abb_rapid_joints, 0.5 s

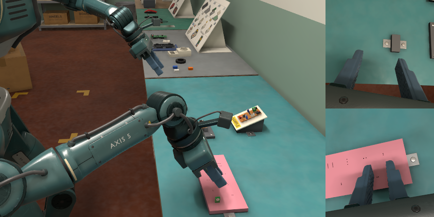R joints 12 36 -16 103 23 -73 -151, 518 -328 62, 55 -7 -83, -13 -99 -1, 20. L joints 63 53 -82 116 -140 62 56, 502 170 133, 57 -17 -81, -28 -96 1, 50. Torso joints 451. Base. Camera 279 -791 494, 21 86 -46, 97 -23 1
T_ROB_R: MoveAbsJ [12.1,36.4,-15.9,103.4,23.1,-72.8,-150.7], vmax, fine, tool0;
T_ROB_R: g_MoveTo 20.4;
T_ROB_L: MoveAbsJ [62.7,52.6,-81.8,116.1,-140.1,61.6,56.1], vmax, fine, tool0;
T_ROB_L: g_MoveTo 50.0;
Set_torso [450.6];
Set_base [0.0,0.0,0.0];

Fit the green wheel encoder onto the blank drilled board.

T_ROB_R: MoveAbsJ [9.2,38.3,-13.0,102.3,25.2,-69.9,-152.7], vmax, fine, tool0;
T_ROB_L: MoveAbsJ [62.6,52.5,-81.9,116.0,-140.2,61.5,56.2], vmax, fine, tool0;
